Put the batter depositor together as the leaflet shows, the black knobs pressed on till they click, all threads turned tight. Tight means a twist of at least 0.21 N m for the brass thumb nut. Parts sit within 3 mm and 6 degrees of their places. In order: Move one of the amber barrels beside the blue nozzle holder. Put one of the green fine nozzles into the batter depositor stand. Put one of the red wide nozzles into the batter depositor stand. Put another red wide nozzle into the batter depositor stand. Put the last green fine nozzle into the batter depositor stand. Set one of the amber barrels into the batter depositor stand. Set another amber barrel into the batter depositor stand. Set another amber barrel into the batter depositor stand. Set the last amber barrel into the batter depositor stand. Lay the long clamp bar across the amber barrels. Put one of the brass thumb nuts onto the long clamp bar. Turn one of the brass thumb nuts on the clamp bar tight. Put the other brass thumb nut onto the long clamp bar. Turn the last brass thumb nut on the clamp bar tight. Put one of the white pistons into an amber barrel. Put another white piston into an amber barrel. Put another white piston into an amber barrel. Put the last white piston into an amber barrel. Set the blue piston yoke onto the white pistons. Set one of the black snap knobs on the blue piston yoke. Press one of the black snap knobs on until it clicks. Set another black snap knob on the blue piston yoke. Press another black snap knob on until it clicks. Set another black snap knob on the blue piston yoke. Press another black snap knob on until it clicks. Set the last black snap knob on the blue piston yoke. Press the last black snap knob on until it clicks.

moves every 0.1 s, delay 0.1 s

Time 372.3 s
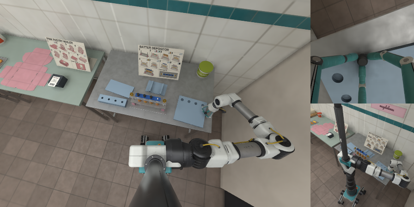C569 R612765329500600500411500454021t500484700i515509699m486508700e642655253 E500569

Rt500515495i483490493m519489492
Rt500514495i483490493
Rt500514495i482489493m519489493
hold
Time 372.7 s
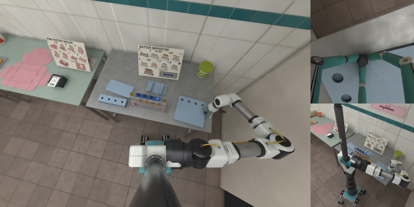C569 R612765329500600500411500454017t500486699i514508699m488507699e642655253 E500569

Ri481489492m518489492
Rt500513495i482490493
hold
Ri481489492m519489492
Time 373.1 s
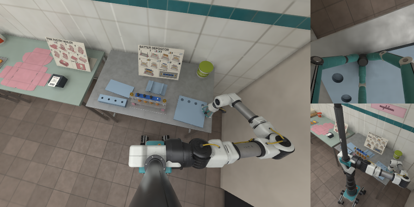C569 R612765329500600500411500454017t500486699i514508699m488507699e642655253 E500569

R498494499t500515495i479488491m521488491
R497487500i478488491
R486478502
R472471504
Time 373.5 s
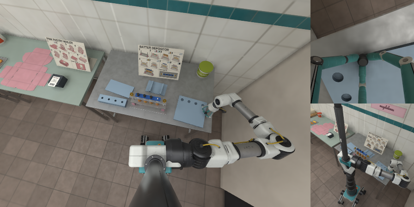C569 R612764329500600500411500454016t500486698i514508699m488507699e641655252 E500569

R455467507499500500500
R443466509
R436466510
R433466510
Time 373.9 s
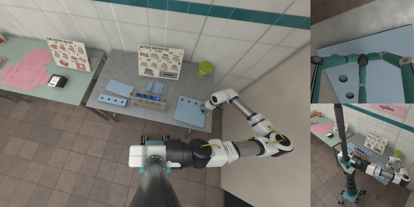C569 R600755331500600500411500454016t500486698i514508699m488507699e641656256 E500569

R432466510e491508543
R432466510
R432466510
R432466510
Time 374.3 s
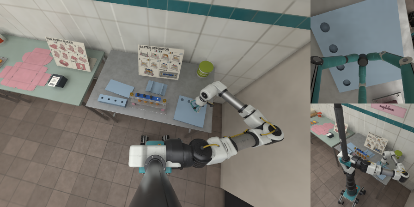C569 R579744335500600500411500454016t500486698i514508699m488507699e638659270 E500569

R432466509
R432466510
R432467510
R432467509i477489491e464496557
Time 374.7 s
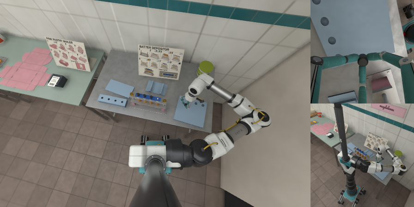C569 R558733338500600500411500454016t500486698i514508699m488507699e631661290 E500569

R432468509
R431469510
R430473510
R429477510
